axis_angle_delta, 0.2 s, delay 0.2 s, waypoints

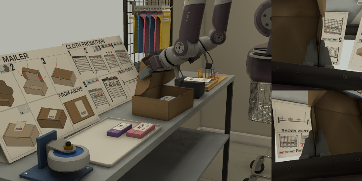R 491 -116 160, 77 33 -55, -46 88 -11, 7. L 506 113 159, 81 -28 -52, 36 93 6, 7. Base. Camera -54 1307 415, 43 -87 -23, -90 -44 0

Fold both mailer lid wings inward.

right position: 2.0 0.4 0.0; rotation: 0.26 -0.01 -0.97 18.5; gripper: 0.5
left position: 1.2 -1.2 0.0; rotation: -0.21 0.02 0.98 14.4; gripper: 0.4
base: 0.0 0.1 0.0
